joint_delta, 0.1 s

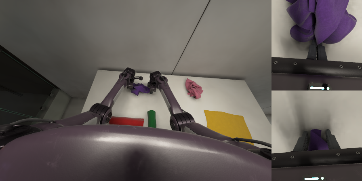R joints 26 -4 -14 54 -16 -80 -60, 560 -99 895, 0 0 -100, -100 0 0, 44. L joints 28 -6 -13 52 -7 -80 -69, 569 88 901, 0 -1 -100, -100 0 0, 2. Torso joints 945. Base. Head 5 60. Camera 124 6 1639, 50 4 -87, 9 -100 0

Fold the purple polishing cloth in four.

R501500499495501504500500 L500500500500500500500498 E501500
